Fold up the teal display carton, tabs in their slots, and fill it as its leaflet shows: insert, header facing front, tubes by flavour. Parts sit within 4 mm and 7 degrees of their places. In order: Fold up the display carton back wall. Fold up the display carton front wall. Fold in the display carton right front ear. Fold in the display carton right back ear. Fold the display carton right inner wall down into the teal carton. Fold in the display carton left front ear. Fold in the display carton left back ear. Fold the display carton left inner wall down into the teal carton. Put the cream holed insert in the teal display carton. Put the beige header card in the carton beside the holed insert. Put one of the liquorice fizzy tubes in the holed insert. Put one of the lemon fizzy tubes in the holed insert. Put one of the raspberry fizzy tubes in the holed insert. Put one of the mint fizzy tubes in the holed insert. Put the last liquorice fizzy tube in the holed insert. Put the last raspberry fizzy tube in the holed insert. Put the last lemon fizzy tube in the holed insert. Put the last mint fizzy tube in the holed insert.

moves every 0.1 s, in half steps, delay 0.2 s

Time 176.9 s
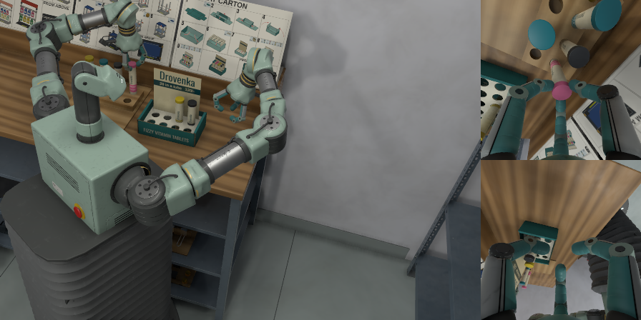C542 R518757593467594508453491412038t500473632i523513633m477513633e544714518 L427758662504599516428492569027t500523646i518490646m482490646e362721627

L533456409t500487495i483509491m516509492
L539476400i484509491
L536492408
L530496424t500488495
L528498433
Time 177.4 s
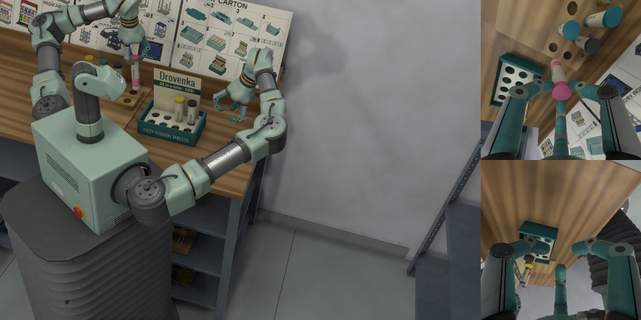C542 R518757592467594508453491412038t500473632i523513633m477513633e544714518 L434748644504599517428491569027t500523646i518490646m482490646e366716627

L531498432
L549496426498500501500
L568496427
L593496438
L605498455
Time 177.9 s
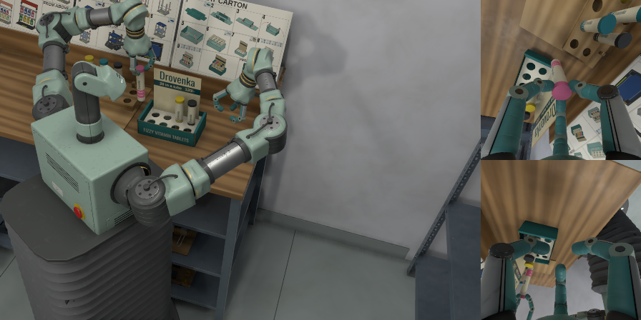C542 R517757593467594508453491412038t500473632i523513633m477513633e544714518 L441748631504599516428491569027t500523646i518490646m482490646e376714629

L597508477
L577520493
L549532503
L528536503
L511528500
